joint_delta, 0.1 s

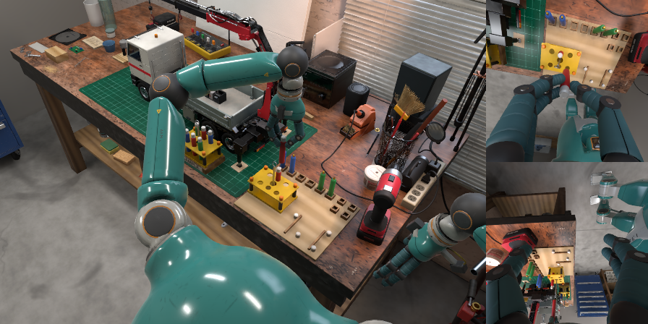R joints 118 100 -62 134 124 -78 -109, 360 -192 989, 4 33 -94, -99 12 0, 110, tips 0 -64 146, 12 63 147, -12 63 147. L joints 139 70 -79 96 -64 103 -29, 488 176 1061, 0 0 -100, 2 -100 0, 6, tips 0 12 146, 12 -11 147, -12 -12 147. Torso joints 367. Base. Camera -227 -184 1735, 60 41 -69, 57 -82 0

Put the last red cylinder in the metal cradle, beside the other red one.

R498499498500498501499501t500500500i500500500m500500500 L496551471565505469659494t500496499i500502499m500505498 T501 B500500500
